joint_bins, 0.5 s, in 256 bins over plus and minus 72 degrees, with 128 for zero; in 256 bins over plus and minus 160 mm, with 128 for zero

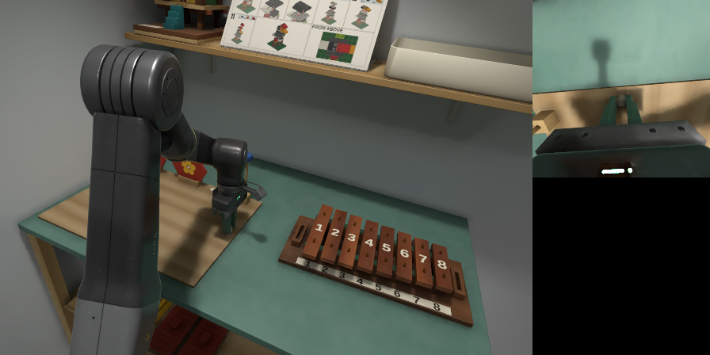R joints -15 33 88 0 59 105, 535 68 24, 0 0 -100, -100 1 0, 16. Torso joints 264. Base. Camera -81 -255 606, 80 30 -51, 40 -91 9

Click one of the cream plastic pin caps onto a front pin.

131 124 126 128 134 119 0 128 128 128 128
